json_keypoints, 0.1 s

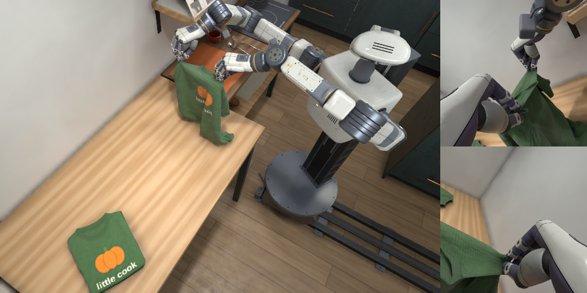R 612 -394 1132, 42 1 -91, 91 1 42, 0, tips 18 33 123, 21 48 125, 4 43 124, -12 47 121, -28 49 109. L 516 -225 1153, 30 -29 -91, -66 62 -42, 2, tips 15 -38 126, 21 -54 127, 4 -55 125, -14 -51 124, -27 -49 110. Base. Camera 975 471 1917, -32 -46 -83, -87 48 7
{"right": {"points": [561.7, -394.5, 1241.6, 602.5, -393.7, 1128.3, 620.7, -393.5, 1136.6], "thumb": [18.0, 33.5, 123.4], "index": [20.6, 48.2, 124.9], "middle": [3.9, 42.9, 124.0], "ring": [-12.4, 46.7, 121.2], "little": [-28.0, 48.6, 109.2]}, "left": {"points": [481.0, -189.5, 1261.9, 509.3, -217.9, 1148.3, 523.7, -231.4, 1157.3], "thumb": [14.8, -37.9, 125.6], "index": [21.3, -53.6, 126.6], "middle": [4.0, -55.3, 125.0], "ring": [-14.0, -51.5, 123.8], "little": [-27.3, -49.1, 109.7]}, "base": [0.0, 0.0, 0.000]}

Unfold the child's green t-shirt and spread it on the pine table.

{"right": {"points": [581.1, -382.7, 1218.2, 621.9, -382.3, 1104.9, 640.1, -382.3, 1113.2], "thumb": [18.4, 59.8, 112.4], "index": [19.1, 31.5, 117.0], "middle": [4.9, 38.1, 121.0], "ring": [-12.4, 46.6, 121.2], "little": [-27.8, 49.4, 109.2]}, "left": {"points": [500.7, -176.3, 1239.1, 529.7, -203.0, 1125.3, 543.3, -215.3, 1133.4], "thumb": [18.9, -71.6, 109.7], "index": [19.0, -31.4, 116.3], "middle": [4.6, -48.9, 121.8], "ring": [-12.2, -43.8, 120.3], "little": [-27.2, -49.0, 109.6]}}
